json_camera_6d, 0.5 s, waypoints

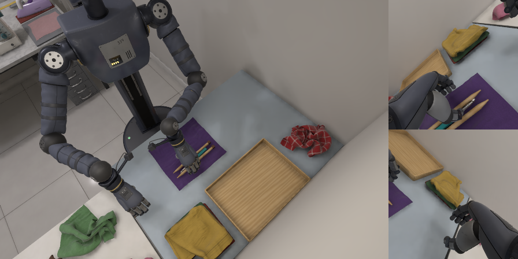R -210 286 914, 12 50 86, 75 52 -41, 40, tips 15 19 124, 21 74 125, 4 75 125, -12 75 121, -27 76 109. L -34 164 1028, 9 49 87, -58 -69 44, 49, tips 15 -16 125, 21 -80 126, 4 -78 126, -13 -78 122, -28 -79 109. Base. Camera 1835, -8 -48 -88
{"right": {"position": [-0.210, 0.286, 0.914], "rotation": [0.655, -0.688, 0.312, 0.746, 0.524, -0.410], "gripper": 0.040, "thumb": [0.015, 0.019, 0.124], "index": [0.021, 0.074, 0.125], "middle": [0.004, 0.075, 0.125], "ring": [-0.012, 0.075, 0.121], "little": [-0.027, 0.076, 0.109]}, "left": {"position": [-0.034, 0.164, 1.028], "rotation": [-0.813, 0.539, -0.221, -0.576, -0.688, 0.441], "gripper": 0.049, "thumb": [0.015, -0.016, 0.125], "index": [0.021, -0.080, 0.126], "middle": [0.004, -0.078, 0.126], "ring": [-0.013, -0.078, 0.122], "little": [-0.028, -0.079, 0.109]}, "base": [0.000, 0.000, 0.000]}

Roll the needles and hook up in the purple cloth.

{"right": {"position": [-0.136, 0.260, 0.954], "rotation": [0.642, -0.697, 0.320, 0.753, 0.495, -0.435], "gripper": 0.040, "thumb": [0.015, 0.019, 0.124], "index": [0.021, 0.073, 0.125], "middle": [0.004, 0.075, 0.125], "ring": [-0.012, 0.075, 0.121], "little": [-0.027, 0.077, 0.109]}, "left": {"position": [0.039, 0.129, 1.031], "rotation": [-0.804, 0.549, -0.228, -0.589, -0.684, 0.431], "gripper": 0.038, "thumb": [0.015, -0.019, 0.125], "index": [0.021, -0.074, 0.126], "middle": [0.004, -0.074, 0.126], "ring": [-0.013, -0.075, 0.122], "little": [-0.028, -0.077, 0.109]}, "base": [0.000, 0.000, -0.001]}
